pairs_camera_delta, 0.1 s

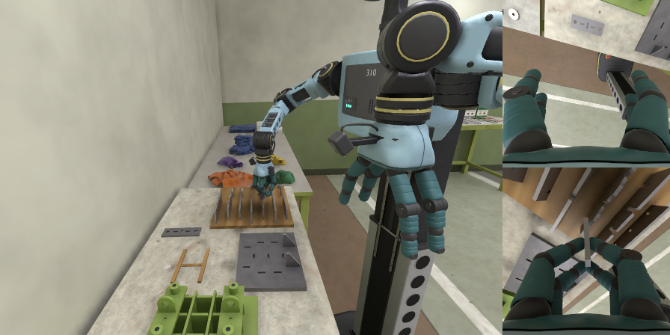R 57 101 1026, 5 93 36, 79 -26 56, 0, tips 19 -7 130, 19 8 130, -19 4 130, -19 -5 130. L 185 68 351, 3 94 35, -23 -33 92, 112, tips 19 66 131, 19 -66 131, -19 -66 131, -19 66 131. Base. Camera 583, -3 -94 -35

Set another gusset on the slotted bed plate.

R: position x=-14 y=+28 z=-68 rotation rx=-0.4 ry=-12.4 rz=-4.6 thumb thumb_x=+0 thumb_y=+24 thumb_z=-16 index index_x=+0 index_y=-37 index_z=-28 middle middle_x=+0 middle_y=-34 middle_z=-27 ring ring_x=+0 ring_y=+34 ring_z=-27 | L: position x=+0 y=+0 z=+0 rotation rx=+0.1 ry=+0.0 rz=+0.0 | base forward=+0 left=+0 turn_left=+0.0
